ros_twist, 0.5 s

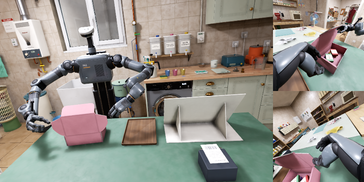R 656 -218 169, 13 93 -35, 99 -13 1, 35, tips 17 21 123, 26 72 125, 6 73 124, -13 41 66. L 579 182 150, -30 -57 -76, -85 53 -5, 35, tips 17 -21 123, 26 -73 124, 6 -73 124, -13 -41 67. Base. Camera 1459 337 614, -94 1 -35, 5 99 -10

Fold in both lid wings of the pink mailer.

right_twist: {linear: {x: 0.000, y: 0.000, z: 0.000}, angular: {x: 0.00, y: 0.00, z: 0.00}}
right_gripper: {position: 0.036}
right_thumb: {thumb_x: 0.000, thumb_y: 0.000, thumb_z: 0.000}
right_index: {index_x: 0.000, index_y: 0.000, index_z: 0.000}
right_middle: {middle_x: 0.000, middle_y: 0.000, middle_z: 0.000}
right_ring: {ring_x: 0.000, ring_y: 0.000, ring_z: 0.000}
left_twist: {linear: {x: 0.021, y: 0.034, z: 0.016}, angular: {x: -0.45, y: 0.21, z: 0.52}}
left_gripper: {position: 0.035}
left_thumb: {thumb_x: 0.000, thumb_y: 0.000, thumb_z: 0.000}
left_index: {index_x: 0.000, index_y: 0.000, index_z: 0.000}
left_middle: {middle_x: 0.000, middle_y: 0.000, middle_z: 0.000}
left_ring: {ring_x: 0.000, ring_y: 0.000, ring_z: 0.000}
cmd_vel: {linear: {x: 0.000, y: 0.000}, angular: {z: 0.000}}
